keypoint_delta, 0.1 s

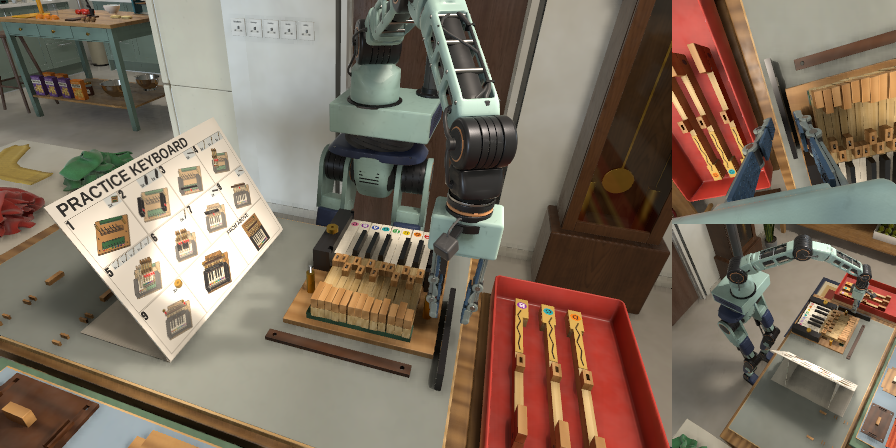R 188 483 513, 1 100 0, -95 1 32, 36. Base. Camera 579, 0 54 84, 100 0 0

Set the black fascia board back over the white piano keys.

R500516501492500501508500495
